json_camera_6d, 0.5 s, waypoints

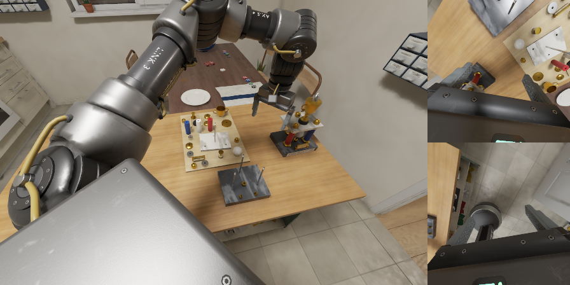R 578 207 307, 0 67 74, 76 48 -44, 110. L 205 -86 613, 0 67 74, -76 -48 44, 110. Base. Head 41 48. Camera 631, 0 -67 -74
{"right": {"position": [0.578, 0.207, 0.307], "rotation": [0.652, -0.561, 0.509, 0.758, 0.484, -0.438], "gripper": 0.110}, "left": {"position": [0.205, -0.086, 0.613], "rotation": [-0.652, 0.561, -0.510, -0.758, -0.483, 0.438], "gripper": 0.110}, "base": [0.000, 0.000, 0.000], "head": [0.711, 0.834]}

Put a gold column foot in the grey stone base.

{"right": {"position": [0.578, 0.207, 0.306], "rotation": [0.652, -0.561, 0.509, 0.758, 0.484, -0.438], "gripper": 0.110}, "left": {"position": [0.138, -0.086, 0.634], "rotation": [-0.917, 0.225, -0.330, -0.390, -0.682, 0.619], "gripper": 0.070}, "base": [0.000, 0.000, 0.000], "head": [0.711, 0.834]}
